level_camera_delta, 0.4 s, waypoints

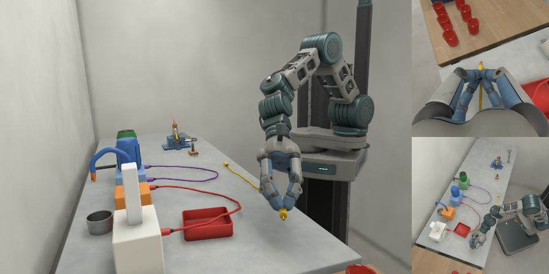R 155 293 621, -10 72 -69, -62 49 61, 6, tips 0 -9 158, 10 0 159, 0 16 157, -16 0 156. Base. Camera 391, -1 21 98, 100 6 0

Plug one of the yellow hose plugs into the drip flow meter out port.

R448495482498536501494t500507496i489500494m500494497r506500497 B500500500
